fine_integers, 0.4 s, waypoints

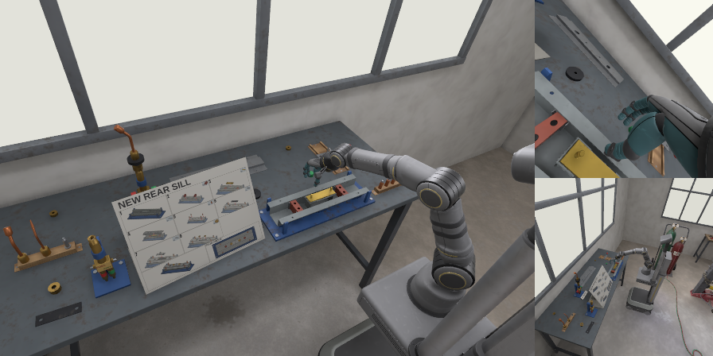R 570 129 126, 0 0 -100, 100 -1 0, 42, tips 13 12 105, 20 67 106, 6 67 105. Base. Camera -137 756 960, 63 -39 -67, -47 -88 7
56996,12938,12575,22269,22155,102,4214,1300,1189,10484,2030,6663,10581,558,6664,10520,0,0,0

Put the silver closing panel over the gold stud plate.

57067,13013,12522,22269,22154,74,4217,1294,1123,10484,2026,6674,10579,554,6671,10516,8671,5970,1
